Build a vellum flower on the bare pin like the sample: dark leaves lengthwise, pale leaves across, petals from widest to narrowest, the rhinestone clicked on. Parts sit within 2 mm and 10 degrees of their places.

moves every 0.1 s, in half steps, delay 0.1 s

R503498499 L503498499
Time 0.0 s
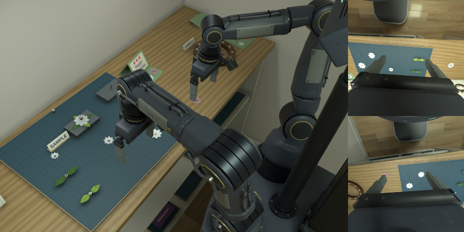C546 R539701484500600500442500418110e616629488 L490701419500600500442500418110e540630360

B500500497
B500502490
R502500501 B500503481
B500505471
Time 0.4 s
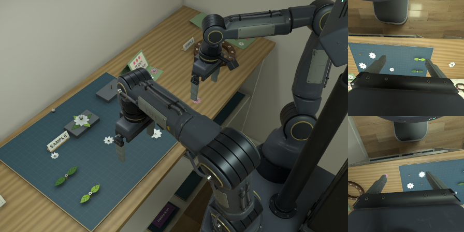C546 R540701484500600500441500419110e617629488 L490701420500600500441500419110e539630360

B500506462
B500508452
B501509444
B501510438
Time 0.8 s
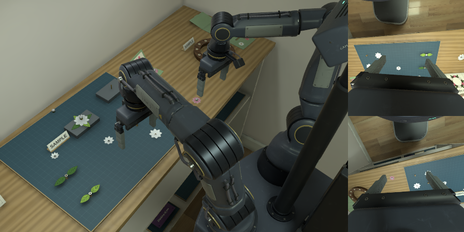C546 R549701490500600500430500429110e626629482 L490701434500600500430500429110e530630367

B501511431
B500512426
B500513423
B501513419
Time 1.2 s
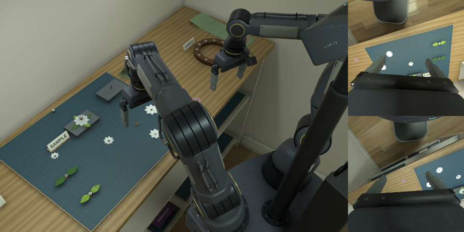C546 R564701495500600500416500446110e637629471 L494701453500600500416500446110e518630380

B501513418
B501513418
B501513420
B501513421
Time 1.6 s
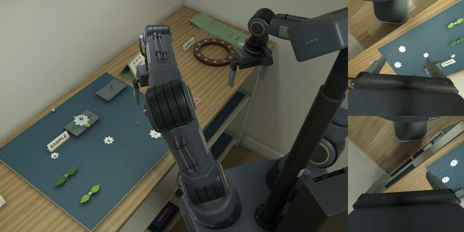C546 R581701498500600500405500468110e647629456 L503701474500600500405500468110e509630397

B501513424
B500512428
B500511433
B500510440
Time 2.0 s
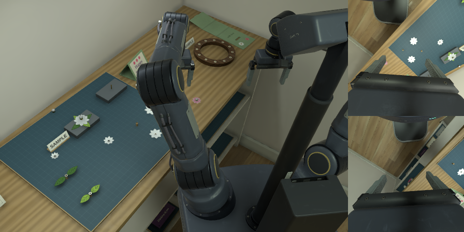C546 R595701497500600500401500486110e651629445 L514701488500600500401500486110e505630410

B501509448
B501507454
B500505464
B500504473
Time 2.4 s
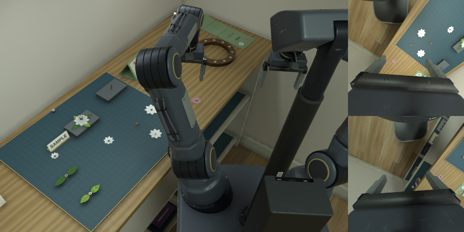C546 R606701494500600500400500502110e653629432 L525701498500600500400500502110e504630424

B500503484
hold
hold
hold
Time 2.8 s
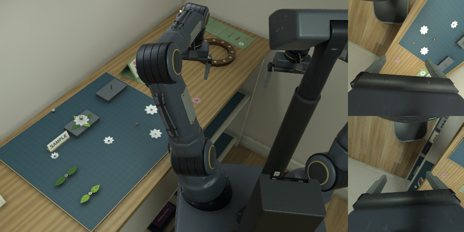C546 R608701493500600500400500505110e653629430 L527701500500600500400500505110e504630426

hold
L485504487500488500460
L469512473500476500460
L447520457500460500460
L430526445500446500500
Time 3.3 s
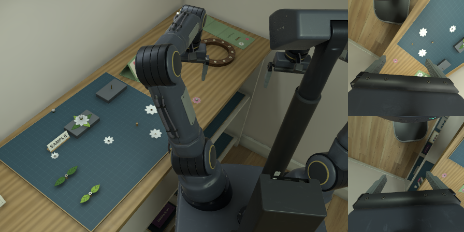C546 R608701493500600500400500505110e653629430 L522703496500600500400500493109e502630420

L419530438500438500460
L418532435500436500460
L414534434499432502460
L416532435499432502460
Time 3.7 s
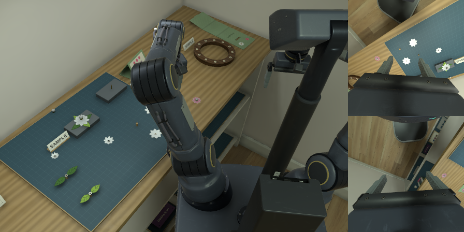C546 R608701493500600500400500505110e653629430 L507709485501600500411501455066e502631410

L416534435500432500471
L416532435500436500500
L416532435499434502500
L418532435499434502500
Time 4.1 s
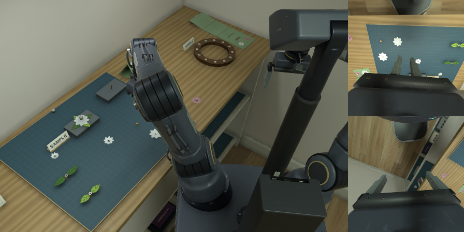C546 R608701493500600500400500505110e653629430 L487717470501600500448500414022e506632399

L416534435499434502500
L414532434499434502500
L414532434499434502500
L418532435500436500500
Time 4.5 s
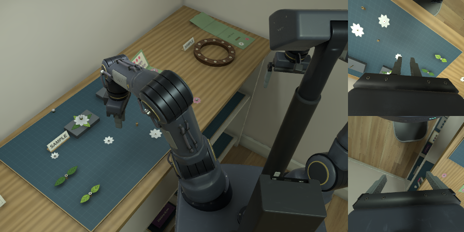C546 R608701493500600500400500505110e653629430 L471724458500600500489500401022e509631400

L416534435500434500500
L418534437499432502500
L423532441499430502500
L435528449499428502500
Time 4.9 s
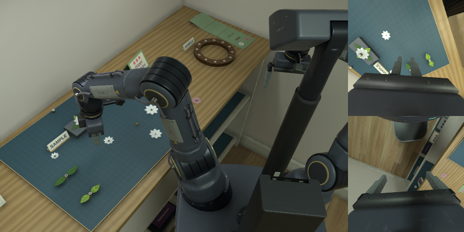C546 R608701493500600500400500505110e653629430 L451732444501600500544500410022e506629414

L447524457499430502500
L458522467499440502500
L465522472500462500500
L467524472500482500500
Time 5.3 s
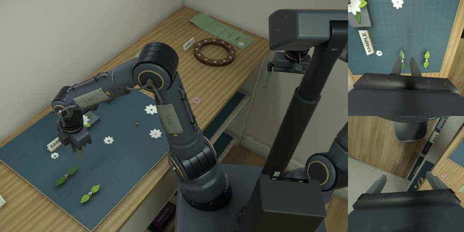C546 R608701493500600500400500505110e653629430 L439738435500600500580500440022e499632427

L466526474
L468532475
L477540480
L484544484
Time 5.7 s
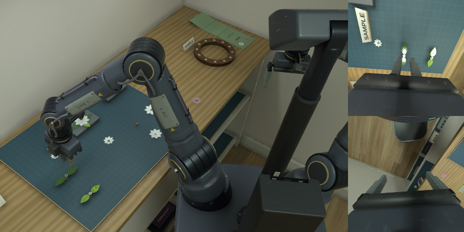C546 R608701493500600500400500505110e653629430 L432744430501600500583499444022e491637436

L492544491
L499536497
L503520499
hold
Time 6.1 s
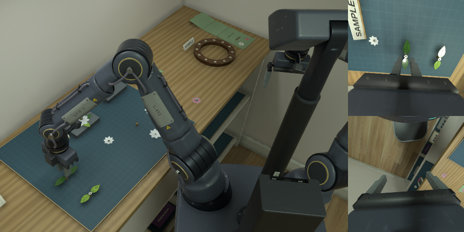C546 R608701493500600500400500505110e653629430 L430753429501600500583499444022e486641440

hold
hold
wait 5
L503496499
hold
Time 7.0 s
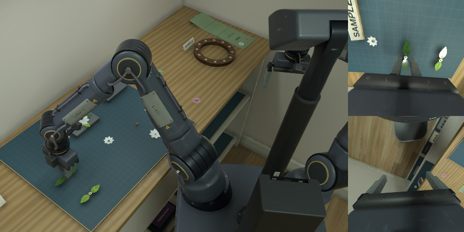C546 R608701493500600500400500505110e653629430 L430753429500600500583500444022e486641440

hold
hold
L503508499
L503518499500502500500
L503522499
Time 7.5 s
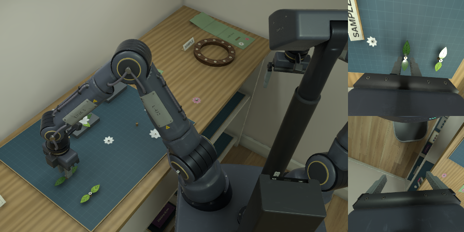C546 R608701493500600500400500505110e653629430 L431755429500600500582499443022e485642441

L501518498
hold
hold
hold
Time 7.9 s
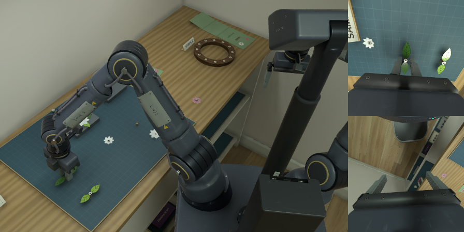C546 R608701493500600500400500505110e653629430 L430758429500600500582499443022e484643441

L503500499502500501488
hold
L501498498
hold
hold
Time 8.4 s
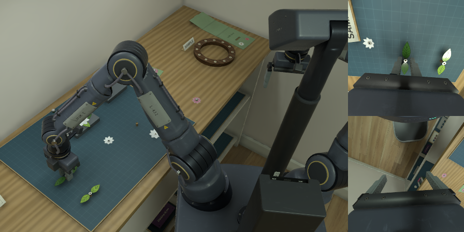C546 R608701493500600500400500505110e653629430 L430758429500600500582500443020e484643441

hold
hold
hold
L503480499
L503462503
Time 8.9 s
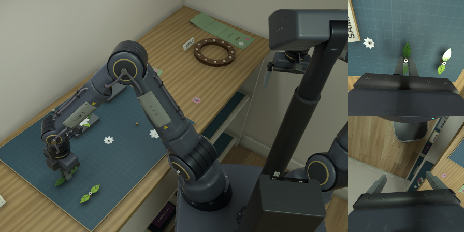C546 R608701493500600500400500505110e653629430 L430758429500600500582500443012e484643441

L506448519
L510448535
L511458550500502500500
L512470559500508500500
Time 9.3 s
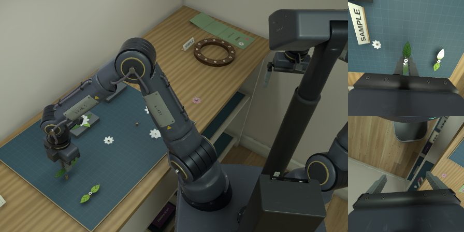C546 R608701493500600500400500505110e653629430 L432747434500600500582500443012e492637438

L511482550500530500500
L510488539500552500500
L510492539500568500500
L510494546500572500500
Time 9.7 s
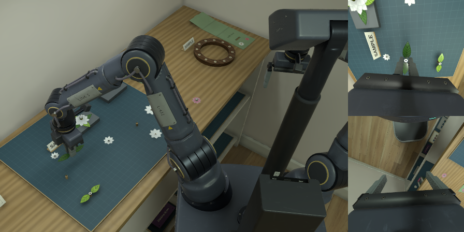C546 R608701493500600500400500505110e653629430 L434744445500600500564500423012e494636437

L512494552500572500500
L513494561500574500500
L516496573500572500500
L517498582502572501500
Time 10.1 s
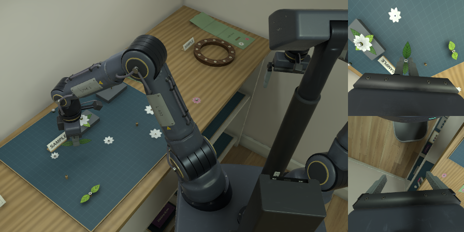C546 R608701493500600500400500505110e653629430 L436743457500600500515500401012e494636438

L519500584502572501500
L518498586500572500500
L520498587500572500500
L519498584500572500500
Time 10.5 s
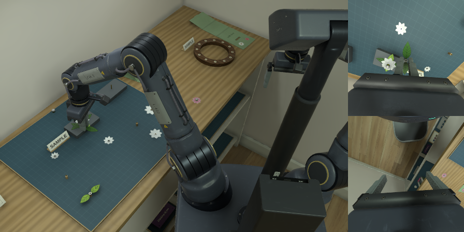C546 R608701493500600500400500505110e653629430 L440743476500600500463500407012e493638443

L518498586502574501500
L517498583502570501500
L519498584500572500500
L519498584500572500500
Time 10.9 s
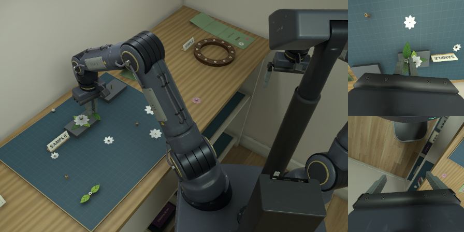C546 R608701493500600500400500505110e653629430 L444743494500600500420500440012e491642451

L517498583500572500500
L518498580502572501500
L517500571502572501500
L514500559500572500500
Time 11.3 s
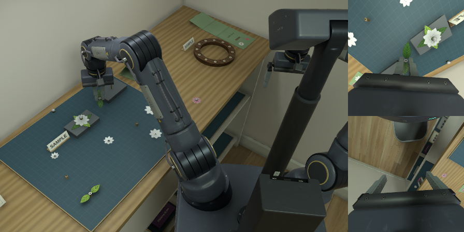C546 R608701493500600500400500505110e653629430 L448743512500600500401500489012e489647458

L511500550500572500500
L509498543502570501500
L508498534502558501500
L508500528500544500500
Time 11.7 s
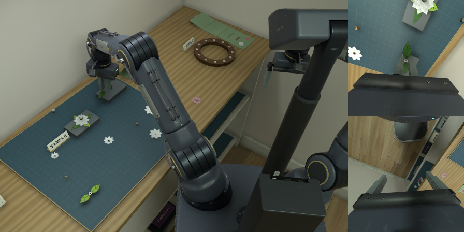C546 R608701493500600500400500505110e653629430 L450744523500600500408500540012e487652463

L509502530500526500500
L509502537
L510504541
L510508539
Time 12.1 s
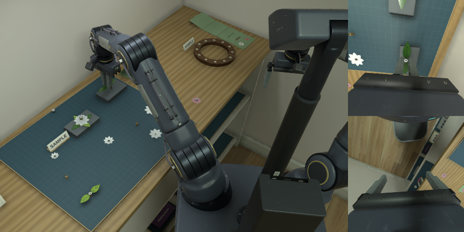C546 R608701493500600500400500505110e653629430 L451744530500600500416500554012e487656468

L509514530
L506518519
L502512507
L502504501
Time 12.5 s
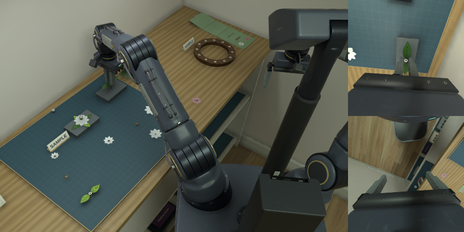C546 R608701493500600500400500505110e653629430 L453748536500600500416500554012e487660472

hold
hold
L501496498500502500500
hold
